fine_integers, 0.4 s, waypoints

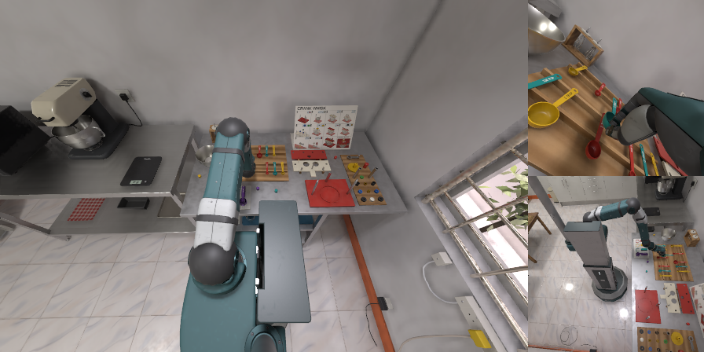R 21 -616 74, -4 -28 -96, -6 -96 28, 0, tips 16 41 123, 17 52 125, 7 44 71. Base. Head -90 53. Camera -60 98 922, 0 -60 -80, -100 0 0
2108,-61587,7401,28590,-896,-505,0,1565,4076,12339,1674,5176,12485,651,4361,7058,0,0,0,-15721,9254

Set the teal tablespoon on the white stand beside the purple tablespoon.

2041,-51961,7494,28539,-1218,-425,50,1644,5150,11936,1859,4113,12062,648,4356,7088,-18,0,5,-15719,9253
